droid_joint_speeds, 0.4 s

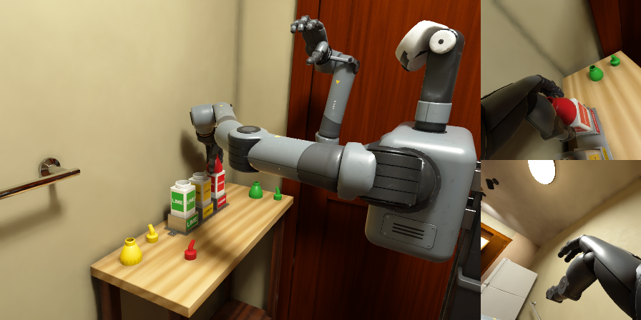R joints 55 13 18 133 92 -72 16, 368 -40 573, -4 95 -32, 12 32 94, 68, tips 17 4 124, 27 89 125, 6 89 125, -16 89 121. L joints 88 22 -66 55 98 -61 -21, 697 -86 158, -1 0 -100, -39 92 1, 66, tips 17 -5 124, 27 -88 125, 6 -88 125, -16 -88 121. Torso joints 614. Base. Camera 18 837 521, 51 -82 -28, -84 -54 4

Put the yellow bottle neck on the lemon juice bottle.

[-0.01, 0.00, -0.01, 0.01, 0.00, 0.00, 0.00, 0.28, 0.000, 0.000, 0.000, 0.000, 0.000, 0.000, 0.000, 0.000, 0.000, 0.000, 0.000, 0.000, 0.10, 0.17, -0.03, 0.23, 0.01, -0.04, 0.26, 0.31, 0.000, 0.000, 0.000, 0.000, 0.000, 0.000, 0.000, 0.000, 0.000, 0.000, 0.000, 0.000, 0.004, 0.000, 0.000, 0.000]
